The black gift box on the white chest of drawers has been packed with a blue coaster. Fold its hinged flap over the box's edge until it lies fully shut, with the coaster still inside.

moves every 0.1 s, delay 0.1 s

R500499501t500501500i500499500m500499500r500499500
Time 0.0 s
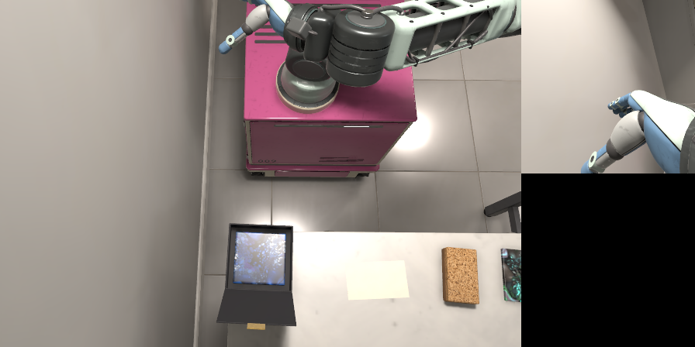C573 R487633352409540491484483597081t513490603i518589604m503590605r489590602l476588586e618661381

R500500499501498499500t500509501i500491501m500491500r500491500l500493504
R500501496502494497500t500512501i500486501m500488500r500488500l500491504
R500502492504490496500t500514501i500487501m500488500r500489500l501491504
R500503489505486494500t500508500i500494500m500493500r500493500l501493503
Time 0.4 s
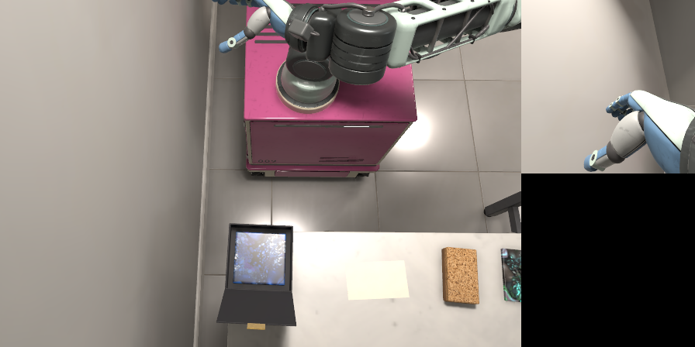C573 R488634350410543487477482596067t513500604i518577605m503580605r489580602l476580590e618660383

R501504488505485493500t500510500i500496500m500497500r500494500l500495502
R500504487504484492500t500503500m500496500r500497500l500495501
R500504486504484492500t500509500i500496500r500496500
R500505486504483492500t501521497i500489499m500493499
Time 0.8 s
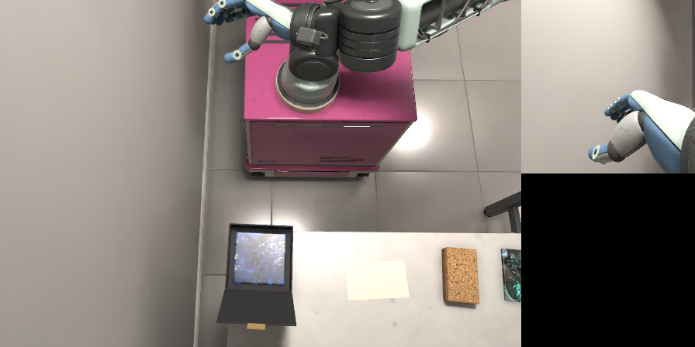C573 R488636344420553471454478586052t513509605i518572606m503574605r490573602l477573592e615654396

R500505486504483491500t500504500i500498500m500499500
R500504486503484491500t500492500i500503500m500499500
R500504485503484491500
R500505485502484491500
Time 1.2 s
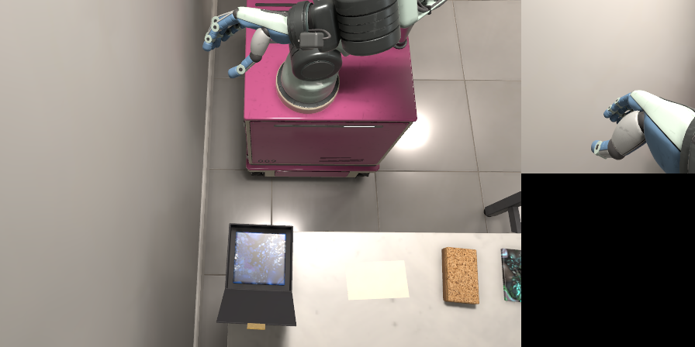C573 R489639336437564457432481571045t513513604i518569605m503571605r490571602l477573592e608647410

R500506484501484491500
R500506484501484491500
R500506484501483491500
R499506484500483490500
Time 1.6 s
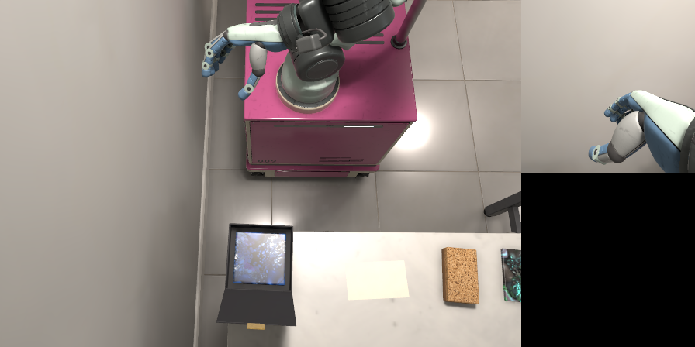C573 R490642329459573446415490551050t513508604i518571605m503570605r490571602l477573592e597640420

R500506483499484491500
R500507482499484491500
R500507482498484491500
R499507481498483491500
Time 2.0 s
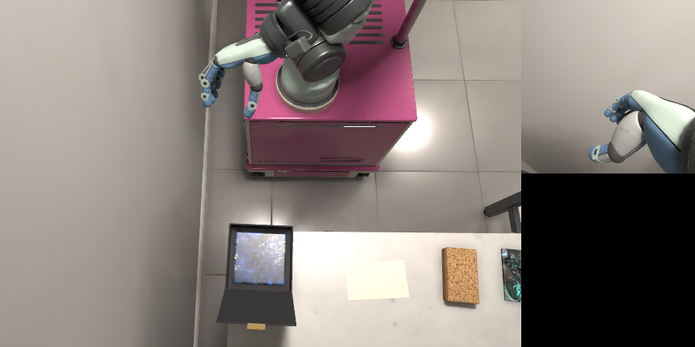C573 R491646320484577438404503529050t513508604i518571605m503570605r490571602l477573592e583634427

R500508481497483492500
R500509480496483492500
R500509480496483492500
R500509479496483493500
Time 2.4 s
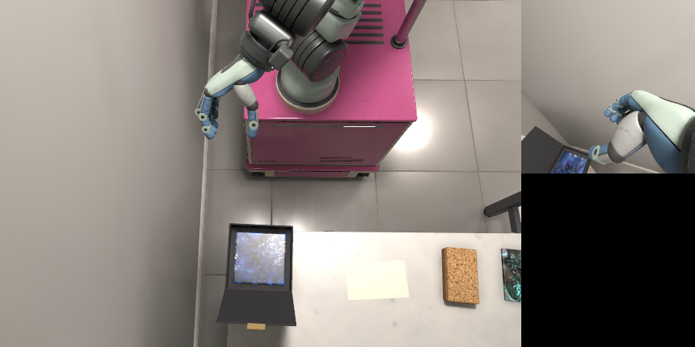C573 R491650310513574434402517500050t513508604i518571605m503570605r490571602l477573592e566629431

R501509479495483494500
R501510478495483494500
R500511477494483495500
R500511477493483496500
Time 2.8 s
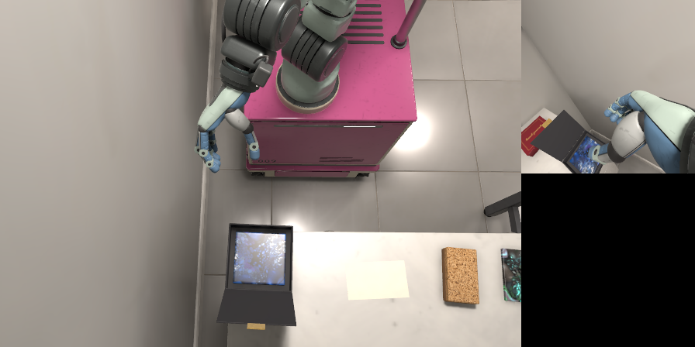C573 R492654301533568435406524477050t513508604i518571605m503570605r490571602l477573592e556627430

R501511476493483497500
R502511475493483499500
R502512475493483500500
R501512475493483501500
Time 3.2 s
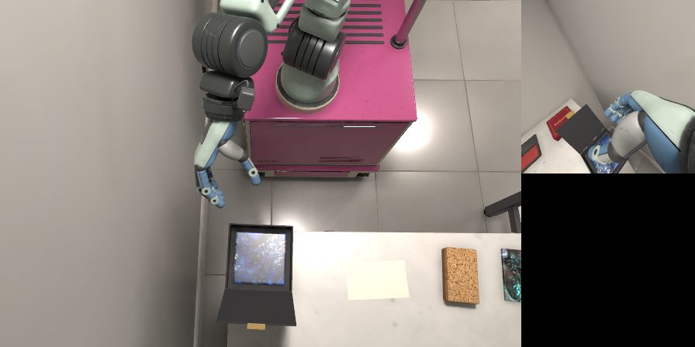C573 R494660289554559440417523448050t513508604i518571605m503570605r490571602l477573592e541624423

R502513474493483502500
R502513474492483503500
R502512474492483505500
R503512472492483506500
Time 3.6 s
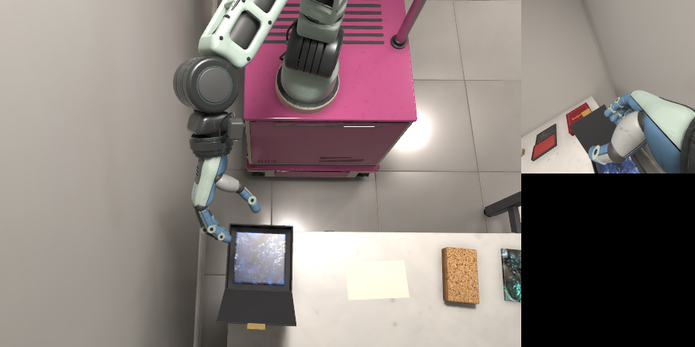C573 R494665279565556448431515429050t513508604i518571605m503570605r490571602l477573592e535623414

R504513472492484508500
R503514472492486509500
R503513472493487510500
R504513474493489510500
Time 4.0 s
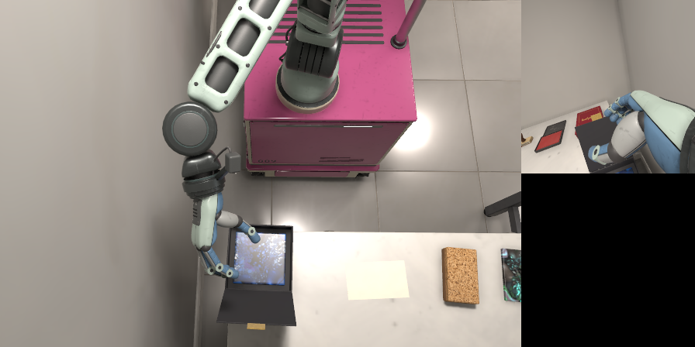C573 R496672266568559457448499415050t513508604i518571605m503570605r490571602l477573592e531624398

R504511478494492508500
R503508484496495507500
R502504491497497505500
R501500497
